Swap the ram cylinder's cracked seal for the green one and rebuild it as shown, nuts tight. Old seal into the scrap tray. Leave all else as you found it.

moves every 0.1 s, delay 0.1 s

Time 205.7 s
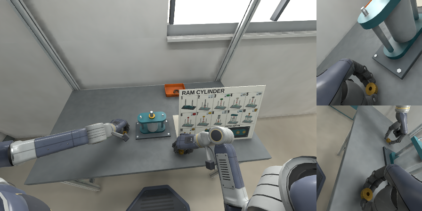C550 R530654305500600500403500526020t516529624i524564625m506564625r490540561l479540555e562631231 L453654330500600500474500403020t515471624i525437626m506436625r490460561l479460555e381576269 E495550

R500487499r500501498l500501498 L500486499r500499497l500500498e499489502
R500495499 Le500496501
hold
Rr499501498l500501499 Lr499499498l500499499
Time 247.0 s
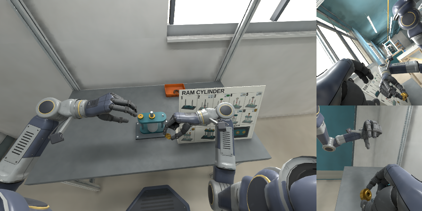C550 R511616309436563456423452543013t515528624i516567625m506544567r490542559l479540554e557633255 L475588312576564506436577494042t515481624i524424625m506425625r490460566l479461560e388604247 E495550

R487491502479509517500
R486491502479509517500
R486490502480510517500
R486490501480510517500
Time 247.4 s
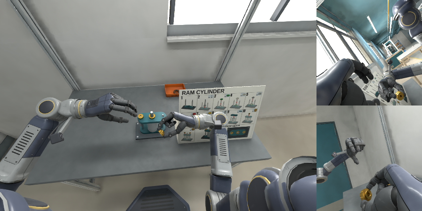C550 R505612311420534451441452565013t514528624i516567625m506544567r490542559l479540554e554634248 L475588312576564506436577494042t515481624i524424625m506425625r490460566l479461560e388604247 E495550

R485491500480509517500
R484491500479509517500
R484490500479509517500
R485490500480509517500
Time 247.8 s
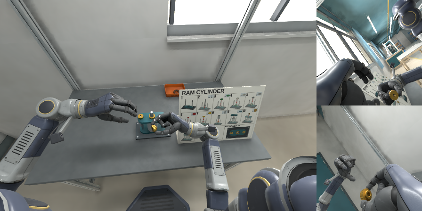C550 R496605312408492461465466587013t514528624i516567625m506544567r490542559l479540554e548632232 L475588312576564506436577494042t515481624i524424625m506425625r490460566l479461560e388604247 E495550

R485491499480509517500t501506499i500494499m500500499l500500499
R485491499480509517500t501504500i500496500
R485491499481508516500t501506499i500495499
R488492499485507513500t501505499
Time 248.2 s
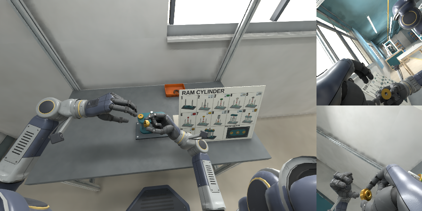C550 R490600313411459480484488598012t515528624i515567625m506544566r490542559l478540553e544628219 L475588313576564506436577494042t515481624i524424625m506425625r490460566l479461560e388604247 E495550

R492494499489505509500t501504499i501496499e491492483
R496497499494503505500m500500501
R500498499t500504499l501500501
R501499499500500500500
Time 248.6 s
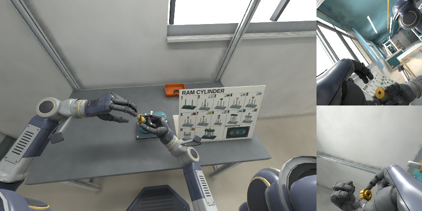C550 R486597314416447492491500600012t515528624i516567625m506544566r490542559l478540553e542625215 L475588313577564506436577494042t515481624i524424625m506425625r490460566l479461560e388604248 E495550

hold
hold
hold
R502499498
hold
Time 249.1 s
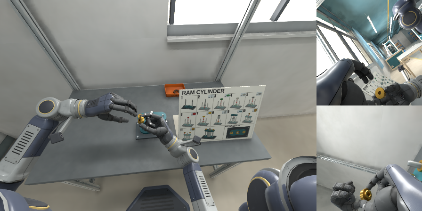C550 R486597314416447492491500600012t515528624i516567625m506544567r490542559l479540554e542625215 L475588313576564506436577494042t515481624i524424625m506425625r490460566l479461560e388604247 E495550

hold
hold
L508505499t500499500i500501500m500501500
L514511500
L516513500
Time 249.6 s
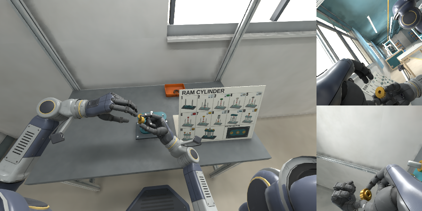C550 R487597313416447492491500600012t515528624i516567625m506544567r490542559l479540554e542625214 L476589313576564507436577494042t515481624i524425625m506425625r490460566l479461560e389605248 E495550

L515511500
L513509500
L509506499
L505503499e499499501
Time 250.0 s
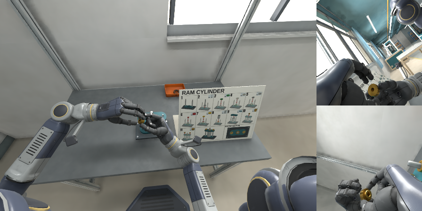C550 R487597313416447492491500600012t515528624i516567625m506544567r490542559l479540554e542625214 L482594313577564506436577494040t515481624i524425625m506426625r490460566l479461560e391608249 E495550

hold
hold
Lt500496500i500503500m500504500
Lt500488500i500511500m500512500
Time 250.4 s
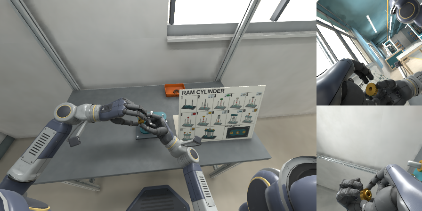C550 R487597313416447492491500600012t515528624i516567625m506544567r490542559l479540554e542625214 L483595313577564506436577494040t515480624i524425625m506426625r490460566l479461560e391607249 E495550

Li500511500m500512500
Lt500493500i500510500m500506500
Lt500501499i500502500m500500499
Lt500493498i499501499m500504498r500500499
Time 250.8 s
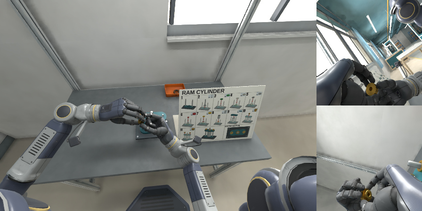C550 R487597313416447492491500600012t515528624i516567625m506544567r490542559l479540554e542625214 L483595313577564506436577494022t515473625i524435625m507435626r490460566l479461560e391607249 E495550

Lt501486496i499503498m499507497r500500497l500500497
Li499504499l501500497
Lt501488497r500500497
Lt501489497i499505499m500507498r500500497l501499498
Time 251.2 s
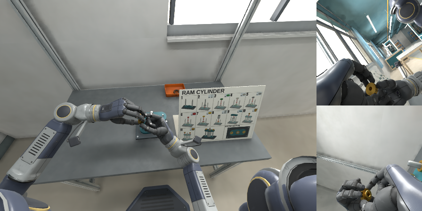C550 R487597313416447492491500600012t515528624i516567625m506544567r490542559l479540554e542625214 L483595313576564506436577494021t515471624i524435625m506435625r490460563l479461557e391607249 E495550

Ll500500498
Lr500500497l500500498
Ll500500498
Lr500499497l500499498
